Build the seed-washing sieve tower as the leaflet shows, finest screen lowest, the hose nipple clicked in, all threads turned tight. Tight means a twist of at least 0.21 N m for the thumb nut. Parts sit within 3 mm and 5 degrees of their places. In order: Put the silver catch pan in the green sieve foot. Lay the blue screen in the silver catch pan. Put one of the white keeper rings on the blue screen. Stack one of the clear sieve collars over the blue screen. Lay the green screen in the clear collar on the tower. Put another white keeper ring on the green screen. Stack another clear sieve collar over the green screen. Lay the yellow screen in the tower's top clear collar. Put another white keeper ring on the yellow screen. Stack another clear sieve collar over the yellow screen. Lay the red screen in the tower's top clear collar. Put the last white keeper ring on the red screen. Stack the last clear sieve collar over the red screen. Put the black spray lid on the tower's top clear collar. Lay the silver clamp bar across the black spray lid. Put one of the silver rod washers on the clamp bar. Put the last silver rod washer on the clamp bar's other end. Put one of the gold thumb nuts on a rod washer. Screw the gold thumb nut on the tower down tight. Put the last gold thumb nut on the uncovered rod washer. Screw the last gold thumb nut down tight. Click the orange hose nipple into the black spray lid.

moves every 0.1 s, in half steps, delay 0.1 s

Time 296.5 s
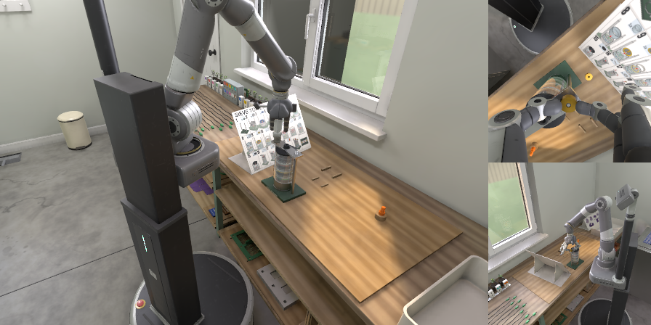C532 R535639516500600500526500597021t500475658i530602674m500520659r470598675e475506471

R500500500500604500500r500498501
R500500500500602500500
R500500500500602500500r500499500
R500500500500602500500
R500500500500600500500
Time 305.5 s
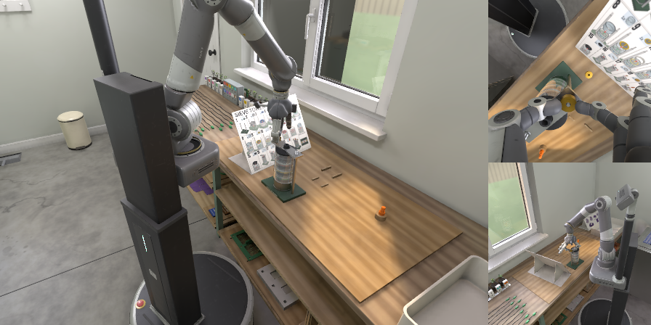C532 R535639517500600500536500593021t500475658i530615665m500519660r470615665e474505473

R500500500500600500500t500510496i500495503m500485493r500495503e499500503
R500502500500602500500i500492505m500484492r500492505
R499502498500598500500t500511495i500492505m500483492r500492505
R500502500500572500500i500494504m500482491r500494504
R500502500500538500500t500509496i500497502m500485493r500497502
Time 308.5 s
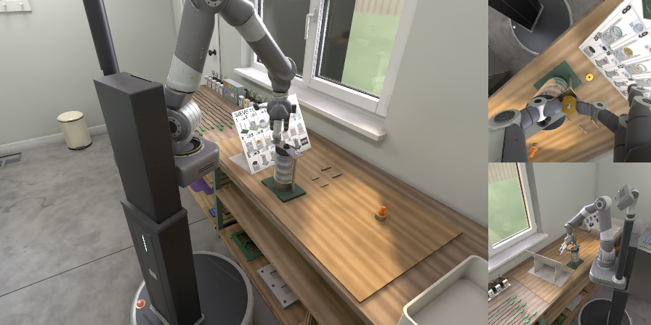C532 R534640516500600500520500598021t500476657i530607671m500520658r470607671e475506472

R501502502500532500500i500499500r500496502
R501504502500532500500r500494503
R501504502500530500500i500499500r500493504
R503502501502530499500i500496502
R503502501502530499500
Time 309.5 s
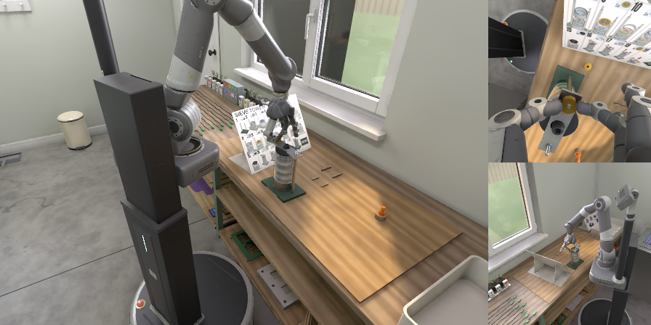C532 R534640516500600500567500574021t500476657i530599675m500520659r470597676e474505474

R503504501502532499500e505500497
R503502501502532499500
R503504501500532500500
R503504501500530500500
R503504501500522500500
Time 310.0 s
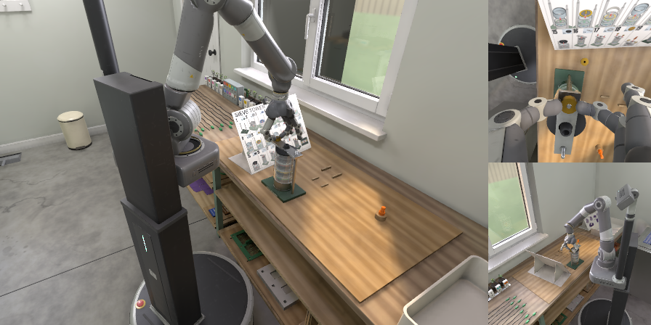C532 R535640516500600500585500553021t500476657i530599675m500520659r470597676e474505474

hold
hold
Rt500512495m500483492
Rt500504498m500493497
Rt500499500m500501500
Rt500498500m500502500
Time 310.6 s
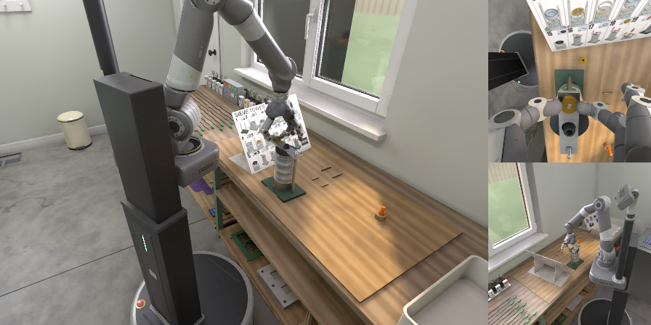C532 R535640516500600500589500546021t500476657i530599675m500520659r470597676e474505474

Rt500497500m500503500
Rt500496500m500504500
Rt500495501i500512493m500506501r500513493
Rt500495501i500515491r500520488
Rt500497501i500514491r500520487
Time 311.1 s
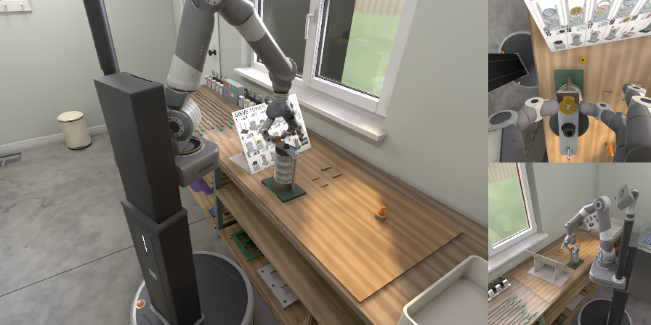C532 R535640516500600500589500545032t500471657i530604673m500526659r470603673e474505474

Rt500500501i500511492r500516488
R500498500i500509493
R500488500i500510492r500507494
R499476503t500498500i500508493m500503500
R501470512500504500500t500496500m500504500
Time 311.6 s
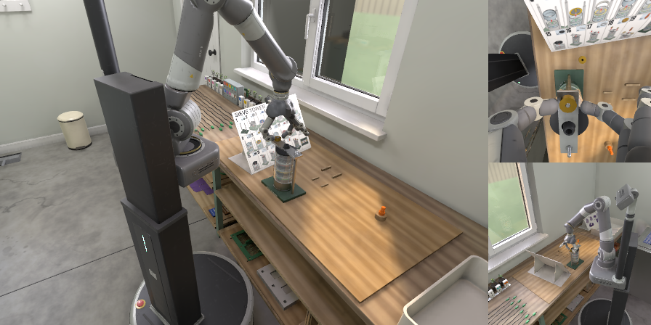C532 R535638516500600500590500545035t500470658i530621660m500528660r470623659e474505474

R506472527497510499500
R511492553494524499500i500503497
R514518572493536497500
R514544572493534497500
R510562558494526499500
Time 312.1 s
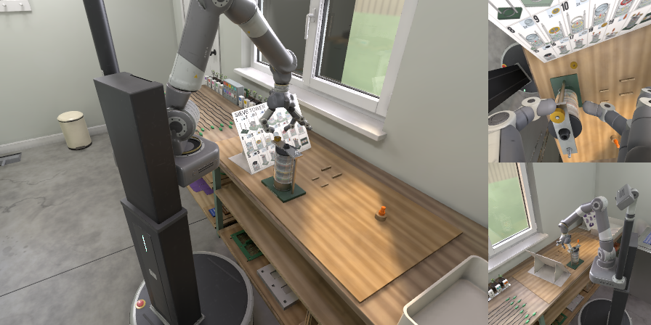C532 R537637529501600496597500525042t500466658i530622659m500532660r470624657e478506478

R506582534497516499500
R504598517499506498500e571542527
R501612504e572548529
R500620500e569552535
R499612498e560552537
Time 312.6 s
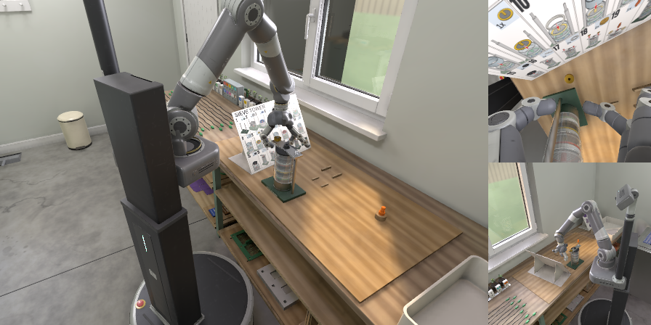C532 R539663536500600492599501515042t500466658i530622659m500532660r470624657e499518487

R499596498e549548534
R499568498
R499540498
R499518498
hold
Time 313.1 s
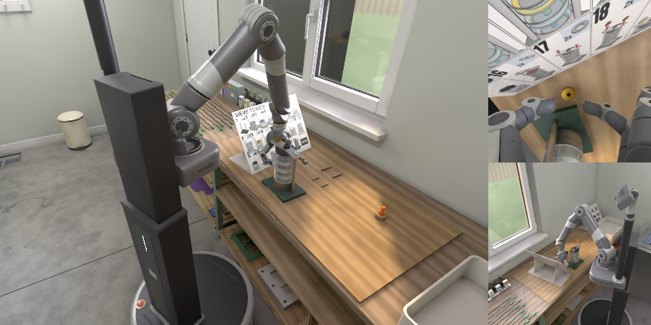C532 R539683536500600493599501516043t500466658i530622659m500532660r470624657e511530496

hold
hold
R500514500
R500530500
R500538500
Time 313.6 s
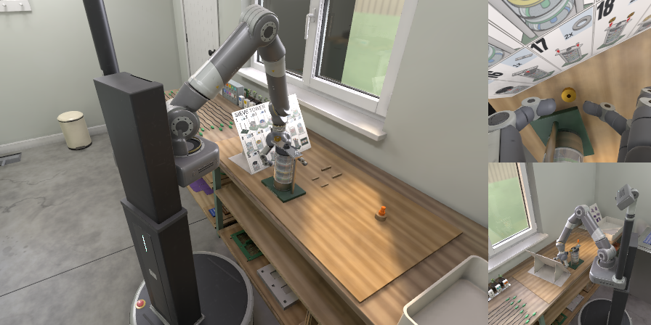C532 R539685536501600493599500516043t500466658i530622659m500532660r470624657e511530497

R499536498
R497526499
R500516500
R500508500
hold
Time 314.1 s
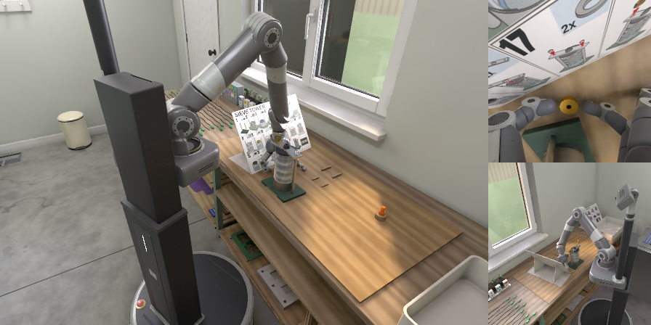C532 R538692536501600493599500516043t500466658i530622659m500532660r470624657e515536501

hold
Rt500506500i500503497m500496500
Rt500507500m500489500
hold
Rt500504500i500503497m500495500
Rm500497500
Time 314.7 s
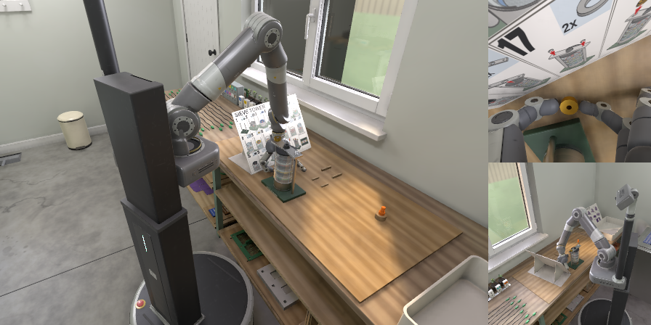C532 R538692536501600493599500516032t500470658i530622659m500526660r470624657e515536501

Rt500502500m500501500
Rt500503500
Rt500500499i500503497m500497499
Rt500503498i500500499m500491496r500496504
Rt500506496i500496503m500485493r500493506
Rt500507496i500493506r500493506
